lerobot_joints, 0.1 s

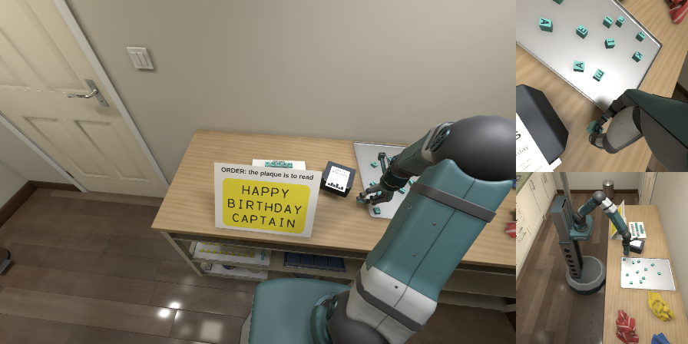R joints 27 34 109 36 69, 496 -179 50, 7 59 -80, -7 -80 -60, 8, tips 16 31 124, 15 61 125, 7 45 63. Torso joints 620. Base. Camera 16 182 747, 63 7 -77, 12 -99 0
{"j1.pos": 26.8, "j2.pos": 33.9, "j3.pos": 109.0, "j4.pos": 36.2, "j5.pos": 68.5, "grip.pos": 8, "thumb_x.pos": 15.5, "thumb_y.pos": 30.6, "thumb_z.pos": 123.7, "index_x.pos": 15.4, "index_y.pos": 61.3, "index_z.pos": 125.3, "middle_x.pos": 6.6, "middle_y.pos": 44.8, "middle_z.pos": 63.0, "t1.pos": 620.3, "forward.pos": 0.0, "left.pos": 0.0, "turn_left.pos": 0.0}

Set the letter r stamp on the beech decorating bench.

{"j1.pos": 22.4, "j2.pos": 30.0, "j3.pos": 117.1, "j4.pos": 38.9, "j5.pos": 88.8, "grip.pos": 0, "thumb_x.pos": 16.4, "thumb_y.pos": 39.1, "thumb_z.pos": 121.5, "index_x.pos": 17.2, "index_y.pos": 52.1, "index_z.pos": 121.8, "middle_x.pos": 6.6, "middle_y.pos": 44.7, "middle_z.pos": 62.9, "t1.pos": 620.2, "forward.pos": 0.0, "left.pos": 0.0, "turn_left.pos": 0.0}
